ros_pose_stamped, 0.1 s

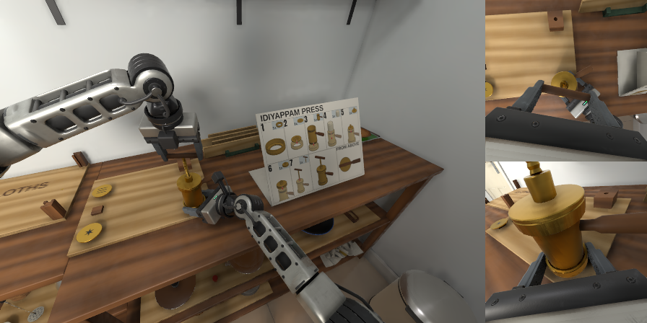R 483 216 28, 31 86 -41, 94 -34 0, 69. L 483 220 208, 28 6 -96, 20 -98 0, 79. Base. Camera 126 12 480, 79 11 -61, 14 -99 0
right_pose: {position: {x: 0.4829, y: 0.2155, z: 0.0278}, orientation: {x: -0.687, y: -0.480, z: -0.447, w: 0.312}}
right_gripper: {position: 0.0694}
left_pose: {position: {x: 0.4833, y: 0.2197, z: 0.2085}, orientation: {x: -0.985, y: -0.097, z: -0.144, w: 0.015}}
left_gripper: {position: 0.0791}
base: {forward: 0.0000, left: 0.0000, turn_left: 0.000}

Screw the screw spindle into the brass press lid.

right_pose: {position: {x: 0.4827, y: 0.2155, z: 0.0279}, orientation: {x: -0.688, y: -0.481, z: -0.446, w: 0.312}}
right_gripper: {position: 0.0591}
left_pose: {position: {x: 0.4831, y: 0.2207, z: 0.2085}, orientation: {x: -0.985, y: -0.099, z: -0.143, w: 0.019}}
left_gripper: {position: 0.1001}
base: {forward: -0.0002, left: 0.0000, turn_left: 0.000}
